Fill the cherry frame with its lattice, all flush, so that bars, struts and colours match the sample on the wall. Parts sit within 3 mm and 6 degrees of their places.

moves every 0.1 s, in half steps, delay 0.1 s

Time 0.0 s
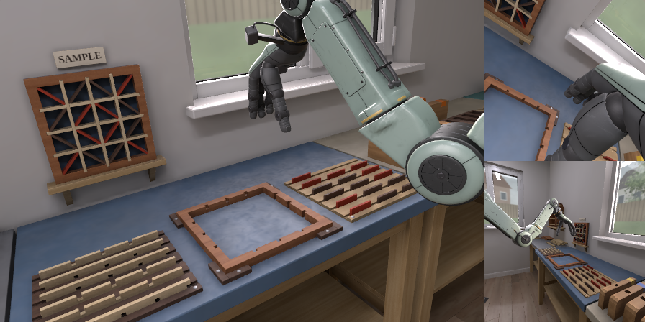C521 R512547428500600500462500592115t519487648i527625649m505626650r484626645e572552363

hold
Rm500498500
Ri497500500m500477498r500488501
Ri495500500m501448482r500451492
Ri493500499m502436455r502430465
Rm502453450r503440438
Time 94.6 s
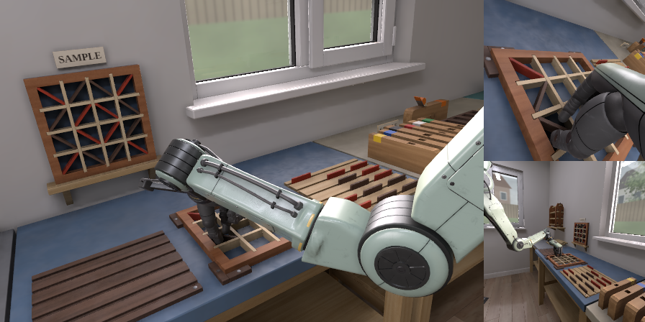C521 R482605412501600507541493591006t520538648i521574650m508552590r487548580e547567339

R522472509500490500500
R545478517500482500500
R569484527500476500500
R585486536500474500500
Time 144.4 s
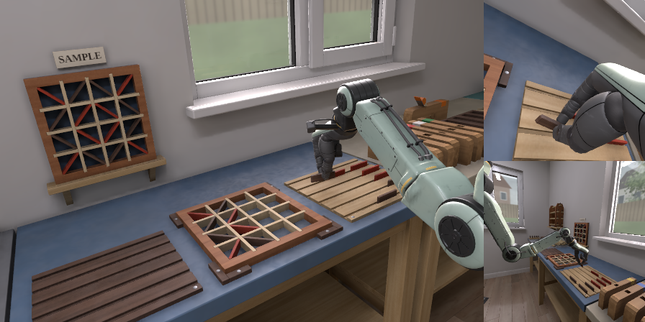C521 R546596461498600506490494599000t520546648i522566650m508554577r487550569e581573352

R402500485500526500500m500500499r500502499
R402502485500526500500
R404504486500526500500
R404506486499526502500
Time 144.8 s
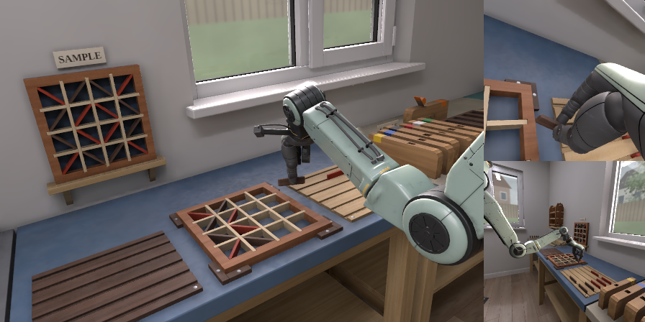C521 R524596458499600506510494599000t520546648i522566650m508554576r487552567e570571354

R402506485499526502500
R404506486500526500500
R412508487500524500500
R425512488500520500500
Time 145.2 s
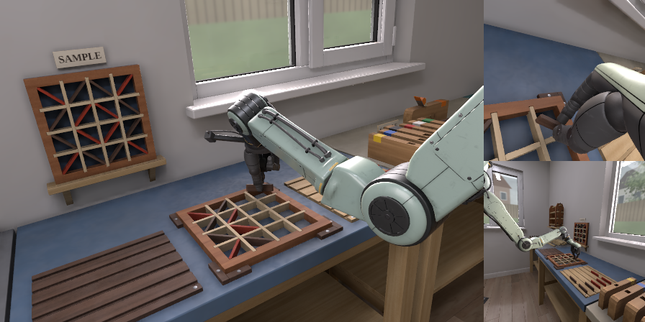C521 R503598455500600506530494595000t520546648i522566650m508554576r487552567e555564358

R447512491502514501500
R470510494
R486506496499502502500
R496500500
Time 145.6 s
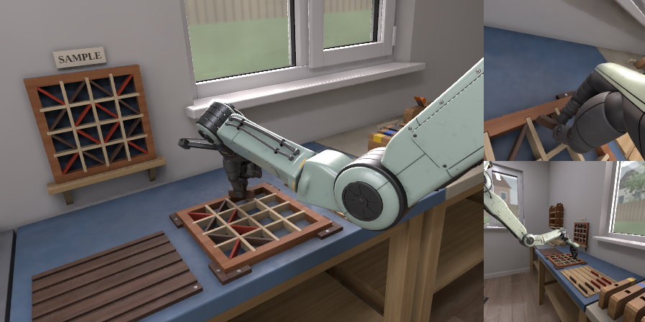C521 R493601453501600507538494592000t520546648i522566650m508554576r487552567e546558360

hold
hold
hold
hold
R500502500499500491500
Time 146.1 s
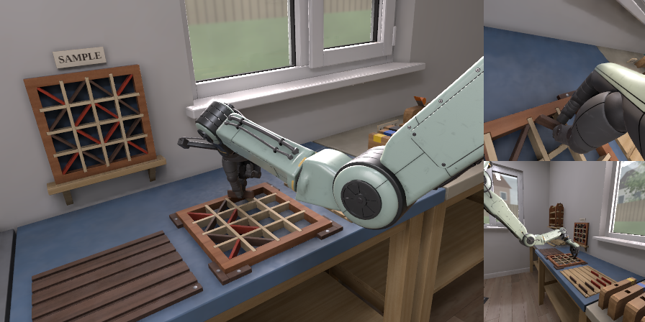C521 R492601453500600506539494592000t520546648i522566650m508554576r487552567e545558360

R498504499501502483500
R496506498500502485500
R497508501500500489500
R496506500
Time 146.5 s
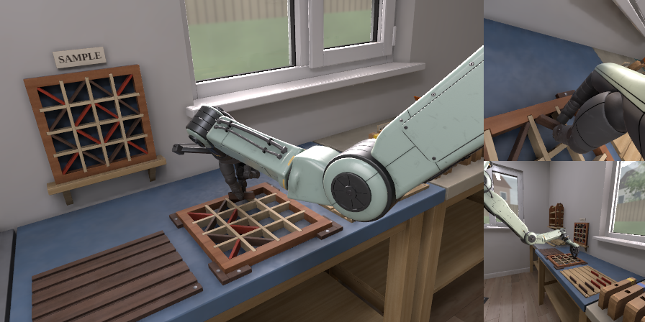C521 R492602453510599506539491592000t520546648i522566650m508554576r487552567e542555361

R493502501500500500500
R497502501500500506500
R503504499502500510500
R505512498503500512500
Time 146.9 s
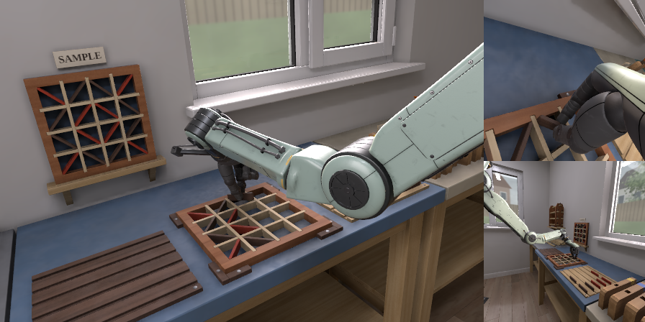C521 R492603453508599506539491592000t519546648i522566650m508554576r487552567e541554362

R505518498503500512500
R503520499
R502518501501500503500
R502510501
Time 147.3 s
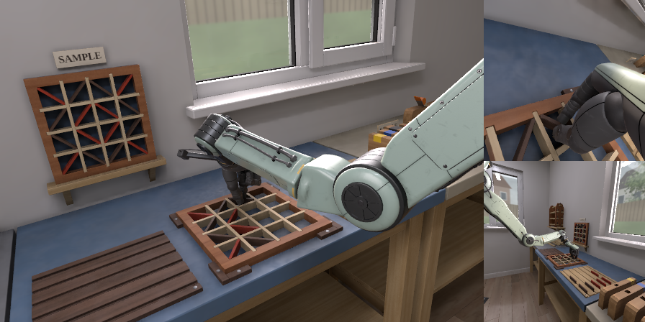C521 R492606453502600508539492592000t520546648i522566650m508554576r487552567e545558359

hold
R500502500
hold
Rt502508498i501492498
Rt501503499i501497499
Rt500499500i500501500
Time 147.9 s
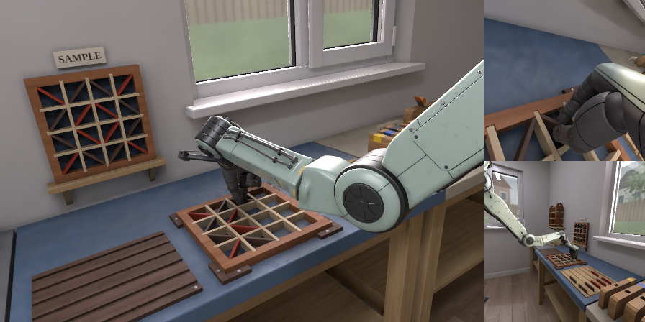C521 R492607453501600509539492592000t520546648i522567650m508554576r487552567e546559359

hold
R500500500t500499500
Rt500499500i499501500
Rt500497500i499503500
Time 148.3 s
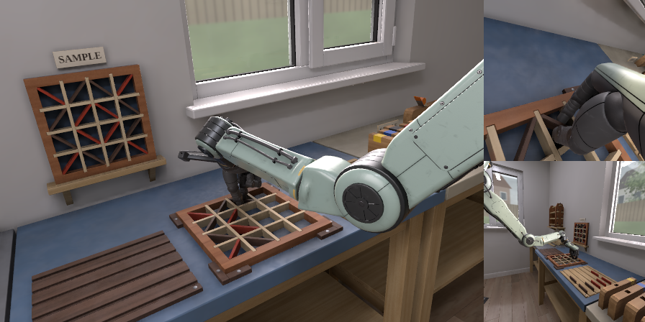C521 R492607453501600508539492592000t519544648i522568650m508554576r487552567e546559359

Rt500497500i499504500
Rm500500502r500499502
R500494500t501498500i500502500r500498506
R500484500i500502500m500499508r500497508
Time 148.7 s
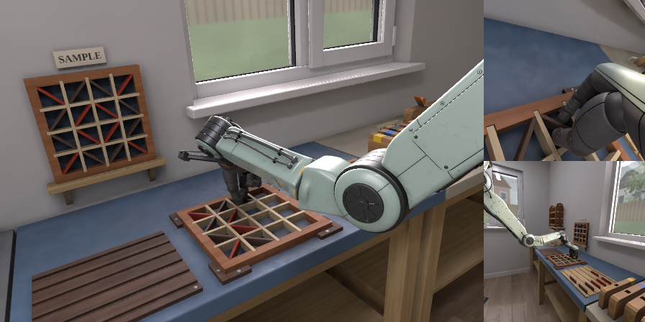C521 R492607453501600508539492592003t519541648i521571650m508554576r487552568e546559359

R500474500t500499500m500499505r500498508
R504470502500498500500t500499500m500499508r500499506
R522470509500490500500m500500506r500500504
R546476519500480500500m500500506
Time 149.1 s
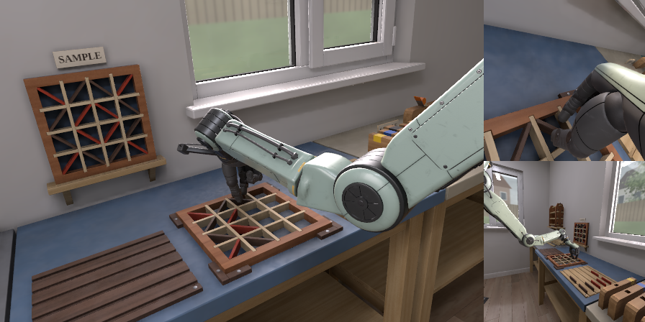C521 R493601453501600509538492592004t520539648i521573650m508552585r487548578e547559359

R571482532500474500500
R589486542500470500500
R597490543500470500500
R597494543500470500500
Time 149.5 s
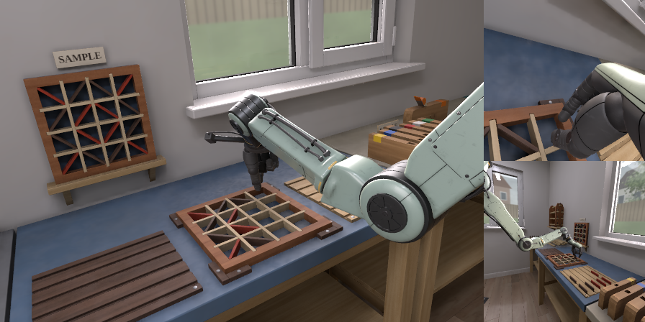C521 R507598460500600509521492598005t520539648i521573650m508553589r487549579e557564359

R595496542500470500500
R595496542500470500500
R597498543500470500500
R597502543500470500500
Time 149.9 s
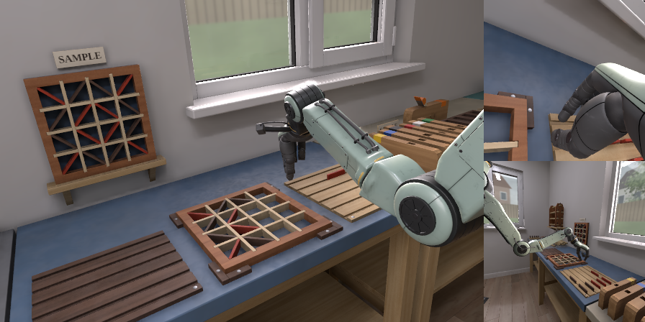C521 R529596469498600508497492600005t520539648i521573650m508553589r487549579e570568360

R597504543500470500500
R595506542500470500500
R588508539500472500500
R577512535500476500500
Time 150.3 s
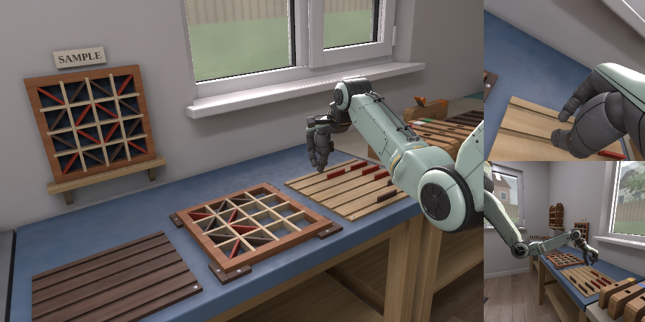C521 R550597479496600507474492596005t520539648i521573650m508553589r487549579e581567366

R553514524500484500500
R531512513500492500500
R513508505
hold
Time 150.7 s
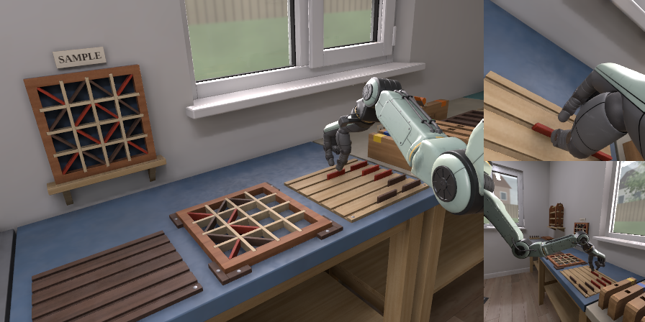C521 R563600484495600506461493592005t520539648i521573650m508553589r487549579e588564371

hold
R500512500499500497500
R500526500i500499500
R500526500498500499500t500503500i500496500
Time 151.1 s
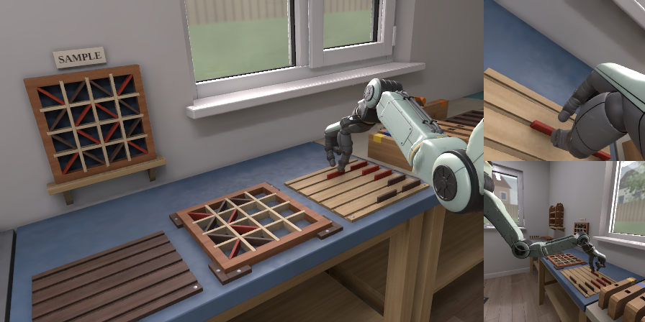C521 R563602485496600506461493592005t520539648i521573650m508553589r487549579e588564371

R500518500
R500508500i500496500
Rt500503500i501496500
Ri501496500
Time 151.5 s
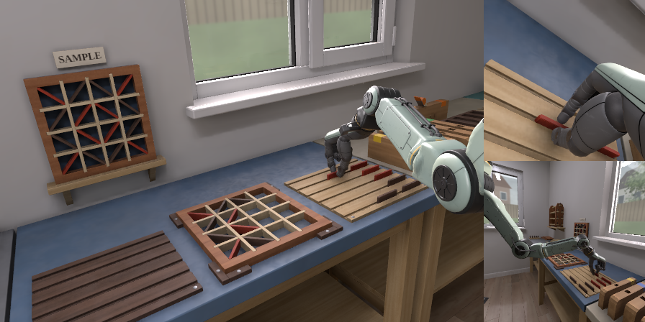C521 R563606485496600505461494592000t520542648i521570650m508553589r487549579e588564371

Rt500503500i501496500
R500492500t500499500i500499500
R501480498t500503499i500496498
R500468500t500508497i501491496m500500496r500500497
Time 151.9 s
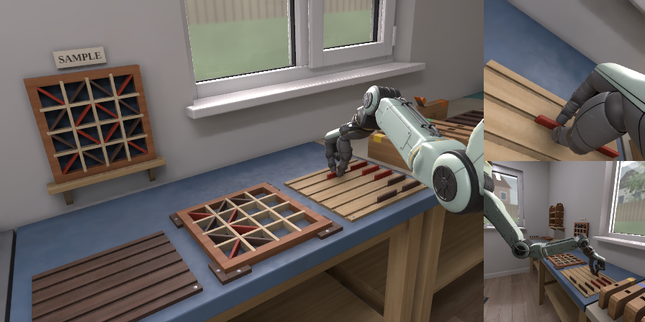C521 R563605485496600505461494592000t520543648i522567650m508553589r487549579e588564371

R496462498t501512496i502489496
R480468485500510500500m500500496r500500496
R459480469500520500500m500500496r500500497
R435488453498526499500m500500496r500500497
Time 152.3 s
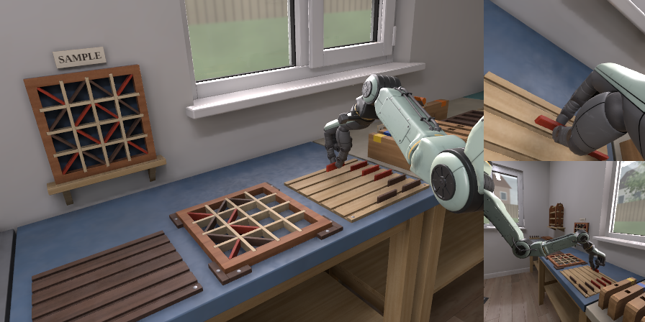C521 R561598483496600505464494593000t520544648i522565650m508553585r487549576e587564371

R419492444498530499500m500500496r500500497
R415496440500530500500m500500496r500501497
R415500440500530500500
R415502438500530500500m500500497r500501497
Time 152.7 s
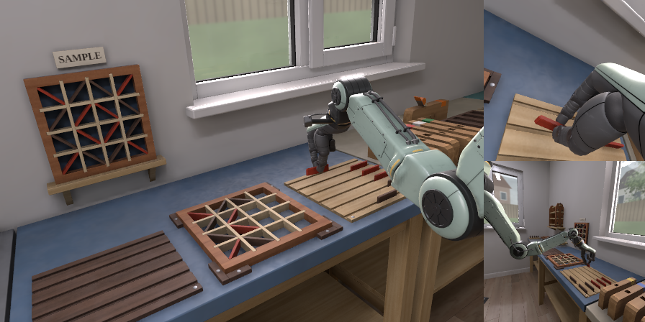C521 R543596470497600506488494599000t520544648i523565650m508553579r487549572e576570359

R415502440500530500500
R415504440498530499500m500501498r500501497
R413504439498530499500
R415506440500528500500
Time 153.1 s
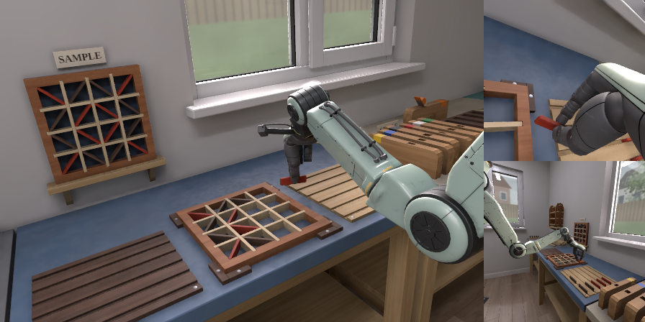C521 R526597458499600506509494599000t520544648i523565650m508553577r487550569e569570354

R416508443499528502500
R421510445497528501500
R431512451498524499500
R451512466498516499500
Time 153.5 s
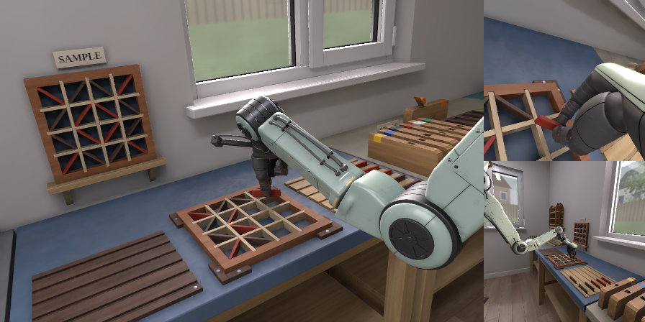C521 R506598444500600507533494594000t520544648i523565650m508554576r487551568e556567351

R472512479498508499500
R489506491
R499502497499500502500
hold
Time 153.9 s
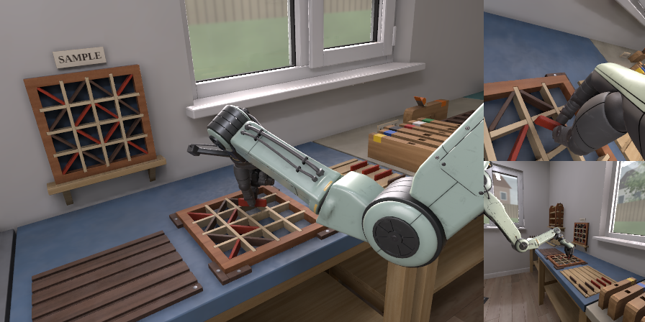C521 R500600440501600506538494592000t520544648i523565650m508554576r487551568e553567350

R500502500500500500500
hold
hold
R500500500501504492500
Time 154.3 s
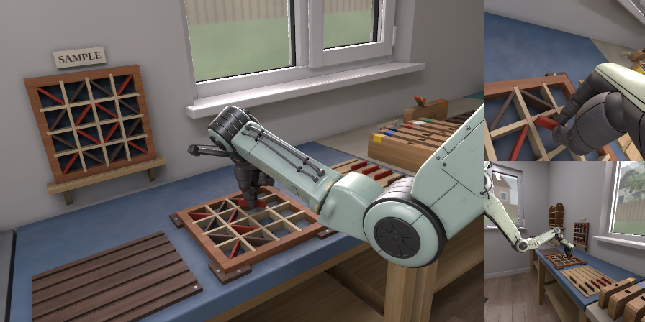C521 R500601440500600506538494592000t520544648i523565650m508554576r487551568e553567350

R500504500500508485500
R497506501499506487500t502510497m500500499r499501499
R497506501499502491500
R496506500
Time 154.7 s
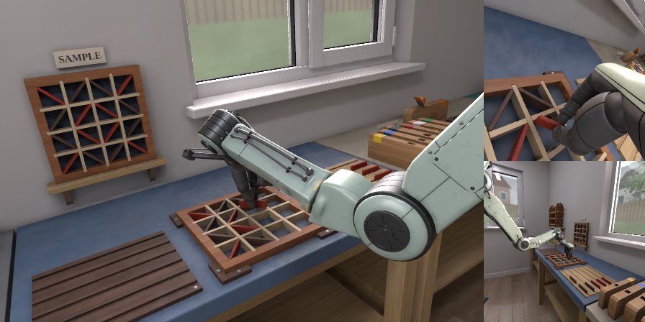C521 R500602440508599506541491591000t520544648i523565650m508554576r487551568e550564352

R493502501
R497502501500500504500
R503506499502500510500
R504512500503500512500
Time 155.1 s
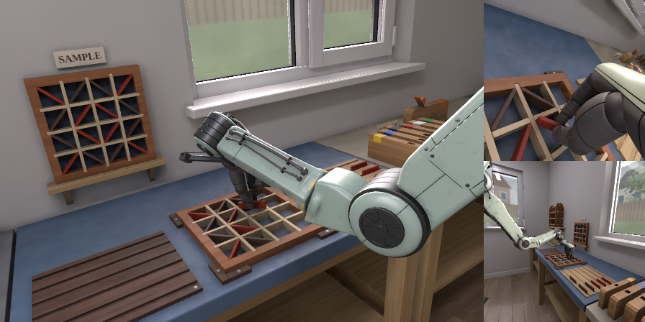C521 R500602440509599506541491591000t520544648i523565650m508554576r486552567e549564352

R504518500503500512500
R503520499
R501518498501500503500
R501512498
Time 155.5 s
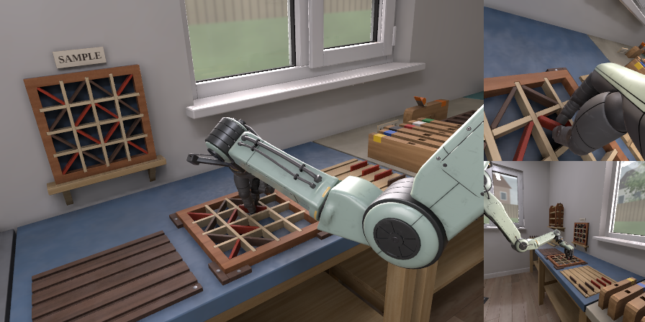C521 R500606440501600508542492590000t520544648i523565650m508554576r486552567e553567350

hold
hold
Rt502508498i501493498
Rt500503499i500498499
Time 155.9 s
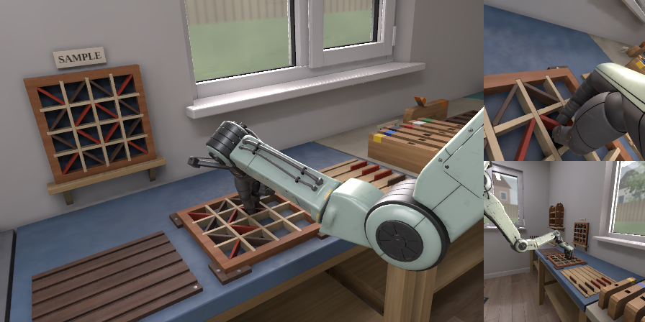C521 R500607440501600508542492590000t520544648i523565650m508554576r486552567e554567349

R501502503t500499500i500501500
hold
Rt500499500i500501500
R500500500t500499500i500501500
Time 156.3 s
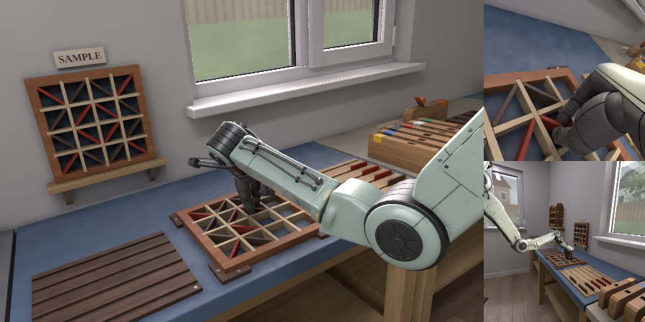C521 R500607440501600508542492590000t520543648i522567650m508554576r486552567e554567349

Rt500497500i499503500
Ri500503500
Ri499504500m500500502r500499502
Ri499504500m500499506r501497507
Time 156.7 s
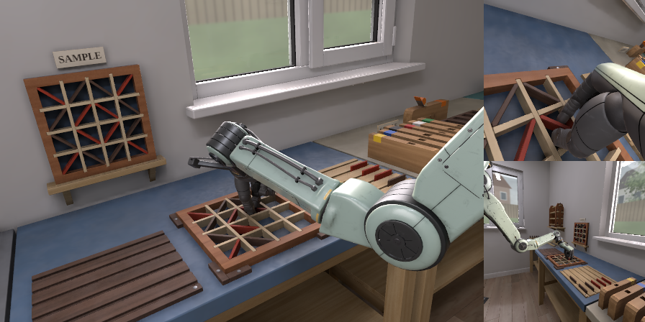C521 R500607440501600508542492590002t519540648i522570650m508554576r486552567e554567349

Rm500499505r501497508
Rm500499508r501498508
Rt500499501m499500505r500500505
Ri500501501m499501504r500500503
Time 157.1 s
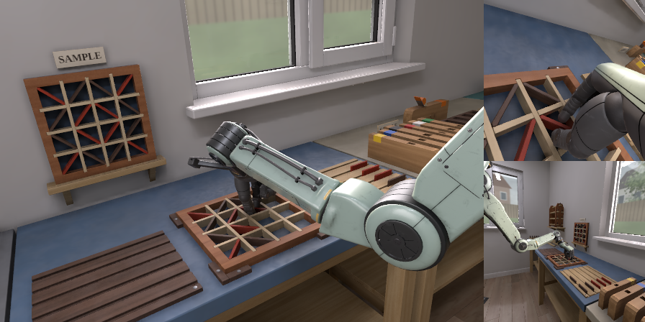C521 R500607440501600508542492590004t520540648i521573650m508552583r487548576e554567349

Rm500500503
Ri500501500
R500498500m500500502
R500492500m500500501
R500484500
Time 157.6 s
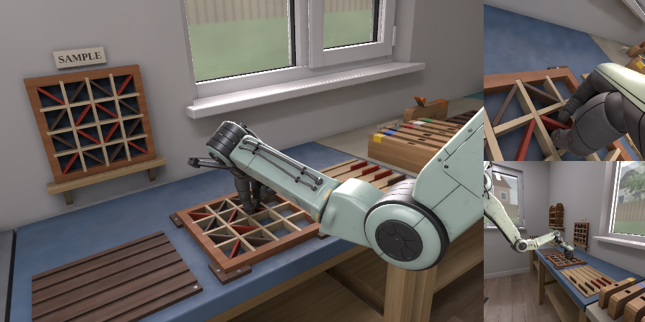C521 R500607440501600508542492590005t519539649i521573650m508553588r487548578e554567349

R500476500m500500501r500500501
R504470502500498500500m500500501
R525472508500492500500r500500501
R549478518498484499500m500500501r500500501
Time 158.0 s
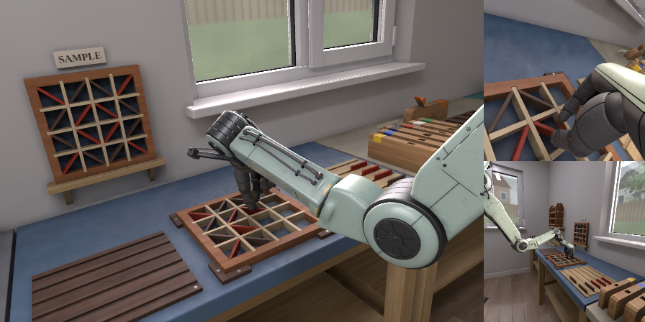C521 R501601441501600509541492591005t519539649i521574650m508553589r487548579e553567350

R573484529498478499500
R591486536500476500500
R599490538500476500500
R599492538500476500500
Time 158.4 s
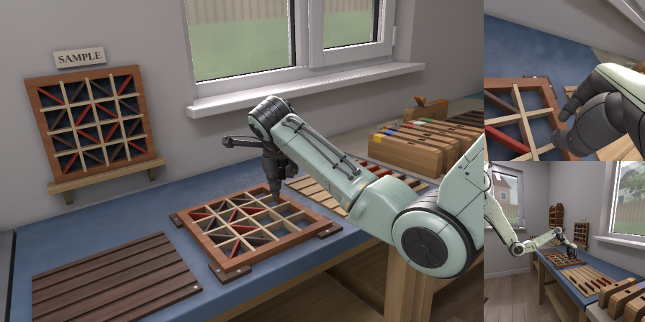C521 R521598448500600507523493597005t519539649i521574650m508553589r487548580e567572349

R598494539500476500500
R598496539500476500500
R598498539500476500500
R599500538500476500500
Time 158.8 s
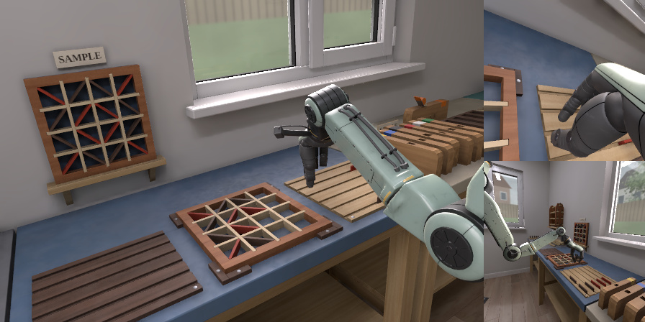C521 R543597457498600507504493600005t519539649i521574650m508553589r487548580e578574349

R599498538502476501500
R597500539502476501500
R597502539500476500500
R598502539501476498500
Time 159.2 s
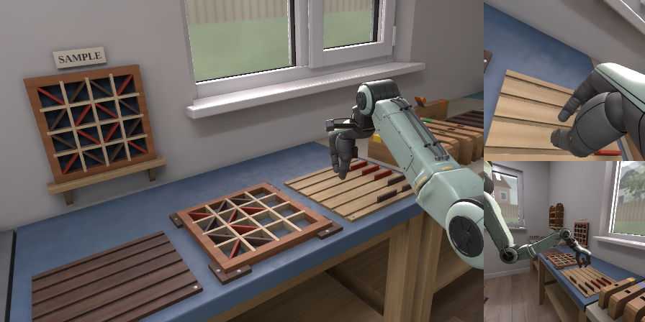C521 R565597465496600506485493599005t519539649i521574650m508553589r487548580e587573353

R599504538501476498500
R597506537500476500500
R589508536500478500500
R578510531500480500500
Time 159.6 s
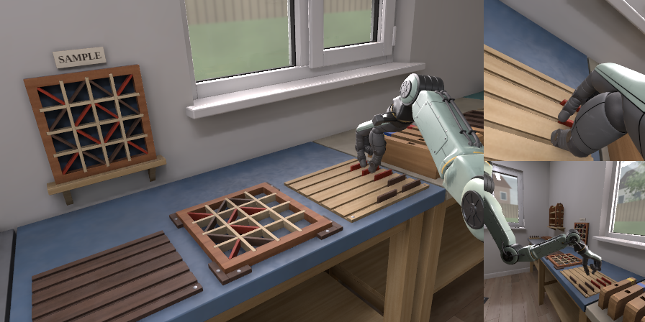C521 R584598473495600506469493595005t519539649i521574650m508553589r487548580e594570360

R554512521501488498500
R532512511501494498500
R513506505
hold
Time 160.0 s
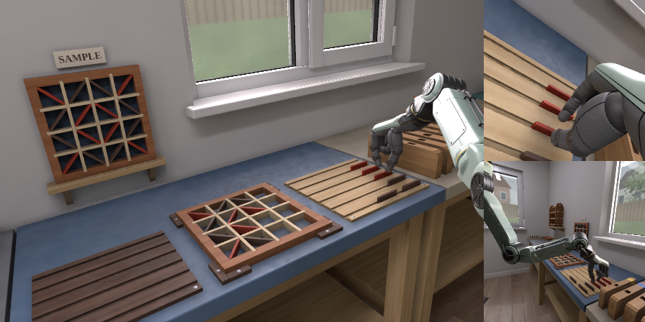C521 R595600477495600505460493592005t519539649i521574650m508553589r487548580e600567366

hold
R501516498
R501528498498500499500t500503500i500499500
R500526500t500506500i500496500
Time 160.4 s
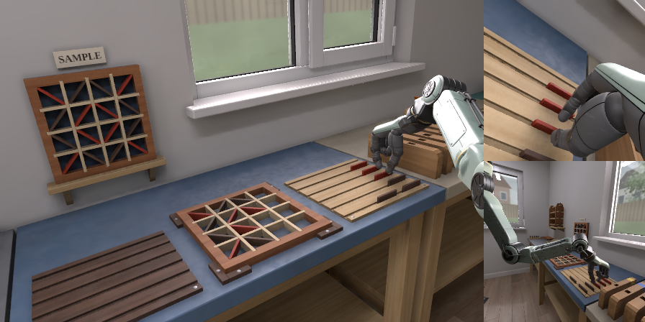C521 R595604477495600505460494592005t519539649i521574650m508553589r487548580e600567366

R499516502
R500510500t500505500i500496500
Rt500505500i501496500
Rt500505499i501496500
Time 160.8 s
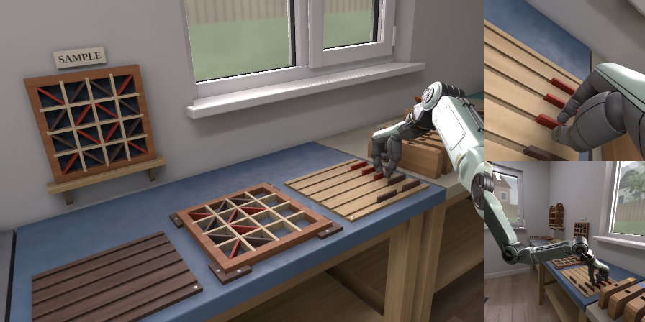C521 R595606477496600504460494592000t520544649i521570650m508553589r487548580e600567365

R500500500t500502499i500499500
R500492500t500506498i500495498m500500499r500500499
R500482500t501510496i501490496m500499496r500500496
R500468500t501513496i502488496
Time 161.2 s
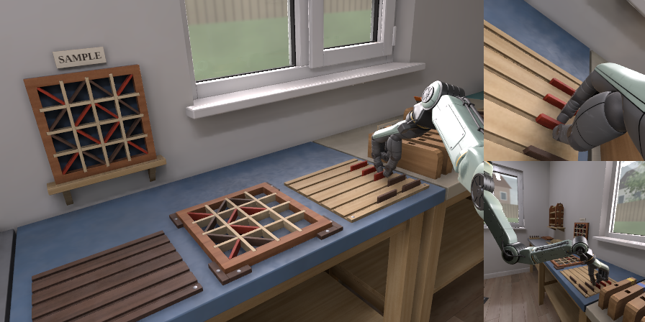C521 R595605477496600505460494592000t519546649i522568650m508553589r487548579e600567365

R496462498m500500496r500500496
R479468489500492500500m500500496r500500497
R456482475500484500500m500500496r500500497
R431490462500480500500i502488496m500500496r500500497
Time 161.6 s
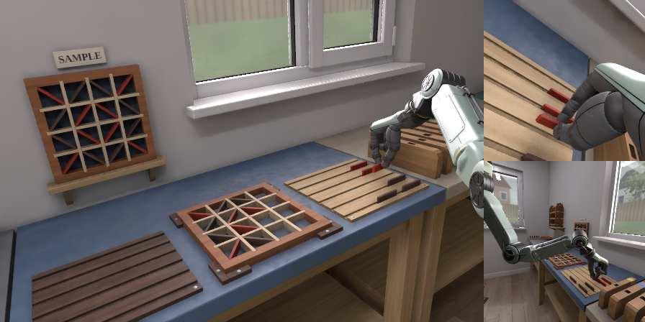C521 R592598475496600505457494590000t519547648i522568650m508552583r487548574e600567366

R414492453500478500500m500500496r500501497
R409494448498478499500
R409496448498478499500t502512496m500500496r500501497
R410500451499478502500
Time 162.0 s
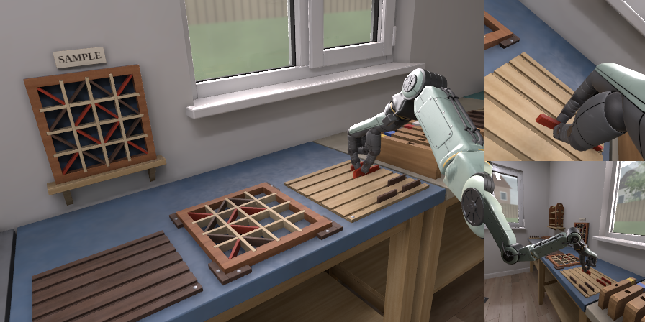C521 R570596463496600504441494580000t519547649i522568650m508552579r487550570e593571359

R410500451499476502500
R409500448499476502500m500502499r500501498
R409502448499478502500
R409504448499478502500
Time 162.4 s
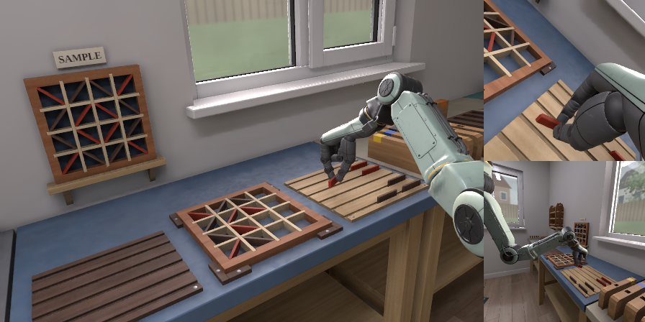C521 R553596454495600503429494570000t519547649i522568650m508553576r487550568e589572355

R408502450499476502500
R408504450497476501500
R409506448499478502500
R411506449499478502500
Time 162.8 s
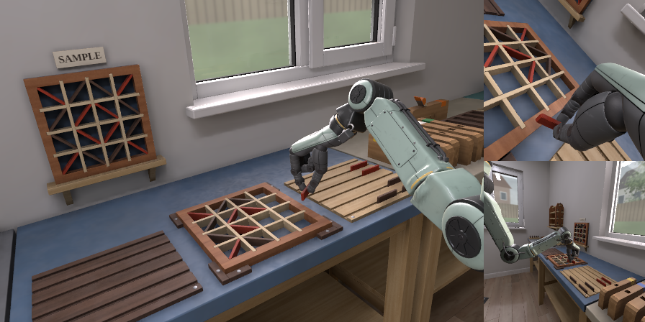C521 R532597442494600502418494557000t519547649i522568650m508554576r487551567e583574352

R411508449500478500500
R417508454500480500500
R428510461499482502500
R448510474499488502500
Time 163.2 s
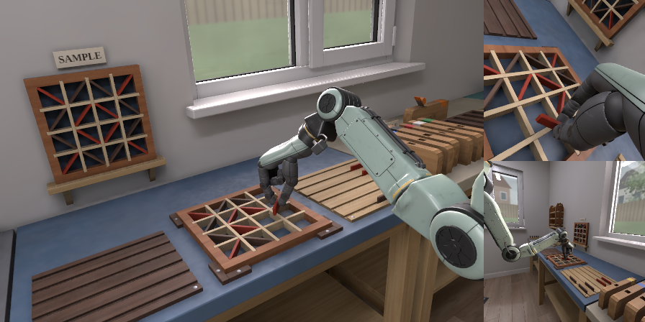C521 R513599432495600501410495543000t519547649i522568650m508554576r487551567e578574349

R472510484499494502500
R490506493
hold
R500500500
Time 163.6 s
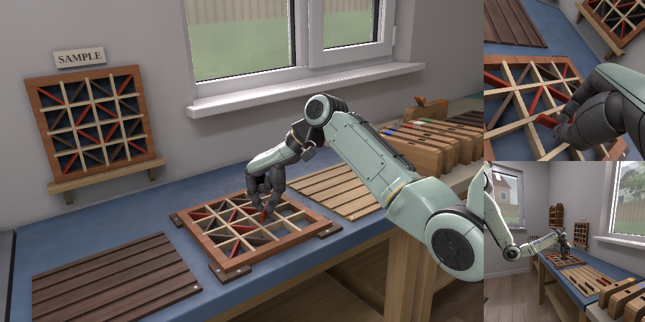C521 R507601429494600500408494539000t519547649i522568650m508554576r487551567e576574348

hold
hold
R501502498507498499500
R503504497512498498500
R502506494512500498500
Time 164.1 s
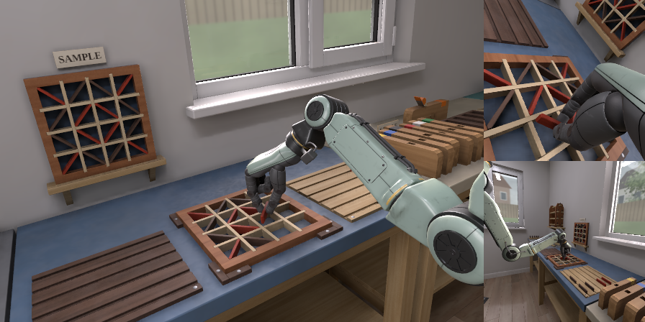C521 R507601429494600504408493538000t519547649i522568650m508554576r487551567e576574347

R500508496510500498500
R499506493
R498502495500500500500
R499504497495500502500
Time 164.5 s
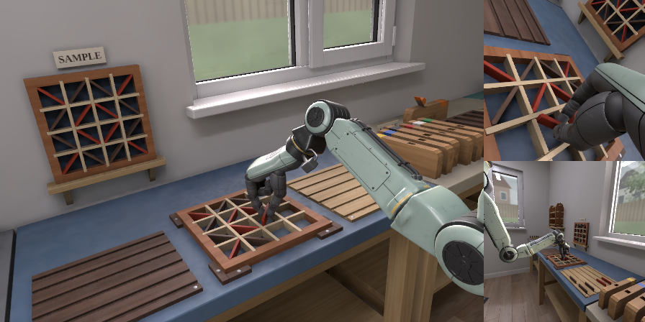C521 R507602427496600509408493537000t519547649i522568650m508554576r487551567e577576344

R501506503490500502500
R500512504488500503500
R500518504488500503500
R501520503491500501500
